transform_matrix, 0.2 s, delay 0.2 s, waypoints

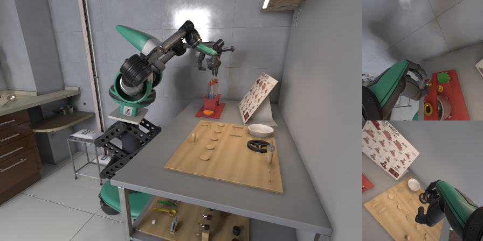R 472 -236 327, 6 0 -100, 100 1 6, 17, tips 17 24 106, 17 70 108, 6 43 74, -10 40 66, -21 39 59. L 554 239 256, 1 0 -100, 14 -99 0, 27, tips 15 -25 124, 24 -68 125, 6 -68 125, -9 -40 66, -21 -39 59. Base. Camera 393 -1259 447, -5 94 -35, 100 6 0
right matrix: -0.011 0.998 0.055 0.472 1.000 0.011 0.000 -0.236 -0.001 0.055 -0.998 0.327; gripper: 0.017; thumb: 0.017 0.024 0.106; index: 0.017 0.070 0.108; middle: 0.006 0.043 0.074; ring: -0.010 0.040 0.066; little: -0.021 0.039 0.059
left matrix: 0.990 0.139 0.008 0.554 0.139 -0.990 0.001 0.239 0.008 0.000 -1.000 0.256; gripper: 0.027; thumb: 0.015 -0.025 0.124; index: 0.024 -0.068 0.125; middle: 0.006 -0.068 0.125; ring: -0.009 -0.040 0.066; little: -0.021 -0.039 0.059
base: 0.000 0.000 0.000

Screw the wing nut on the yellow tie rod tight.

right matrix: -0.006 0.999 0.053 0.470 1.000 0.006 0.003 -0.235 0.003 0.053 -0.999 0.328; thumb: 0.016 0.024 0.107; index: 0.017 0.069 0.108; middle: 0.006 0.044 0.073
left matrix: 0.991 0.137 0.005 0.554 0.137 -0.991 0.000 0.239 0.005 0.001 -1.000 0.252; gripper: 0.019; thumb: 0.015 -0.031 0.124; index: 0.023 -0.062 0.125; middle: 0.007 -0.062 0.125; ring: -0.009 -0.040 0.065; little: -0.021 -0.040 0.059
